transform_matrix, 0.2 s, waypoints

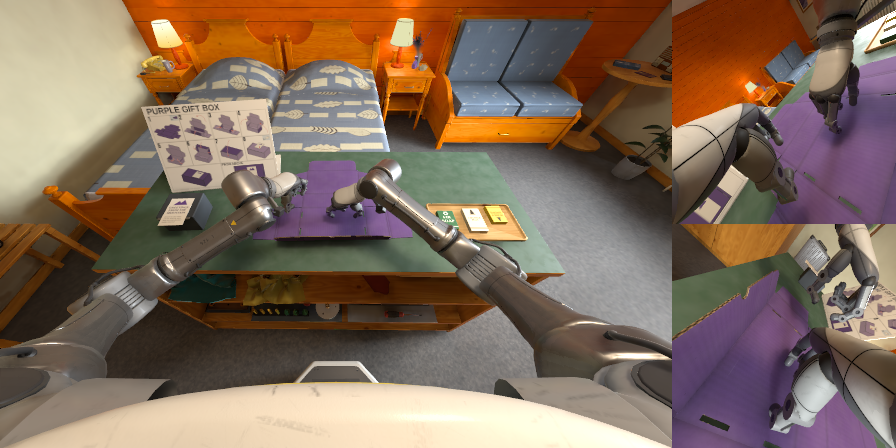R 645 -31 15, 15 -1 -99, 7 100 0, 42, tips 12 11 130, 16 91 131, 7 47 80, -10 44 71. L 651 123 88, 22 -11 -97, -82 52 -25, 23, tips 15 -23 122, 17 -79 123, 7 -47 80, -11 -43 71. Base. Head 0 52. Camera 141 -3 630, 61 0 -80, 0 -100 0
right matrix: -0.986 0.074 0.149 0.645 0.073 0.997 -0.013 -0.031 -0.150 -0.002 -0.989 0.015; gripper: 0.042; thumb: 0.012 0.011 0.130; index: 0.016 0.091 0.131; middle: 0.007 0.047 0.080; ring: -0.010 0.044 0.071
left matrix: -0.527 -0.820 0.224 0.651 -0.850 0.516 -0.108 0.123 -0.027 -0.247 -0.969 0.088; gripper: 0.023; thumb: 0.015 -0.023 0.122; index: 0.017 -0.079 0.123; middle: 0.007 -0.047 0.080; ring: -0.011 -0.043 0.071
base: 0.000 0.000 0.000
head: -0.002 0.909

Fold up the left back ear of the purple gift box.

right matrix: -0.988 0.074 0.134 0.643 0.066 0.996 -0.062 -0.033 -0.138 -0.052 -0.989 -0.003; gripper: 0.048; thumb: 0.012 0.011 0.131; index: 0.019 0.103 0.132; middle: 0.007 0.047 0.081; ring: -0.011 0.043 0.071
left matrix: -0.657 -0.730 0.188 0.669 -0.754 0.644 -0.133 0.142 -0.024 -0.229 -0.973 0.085; thumb: 0.015 -0.024 0.122
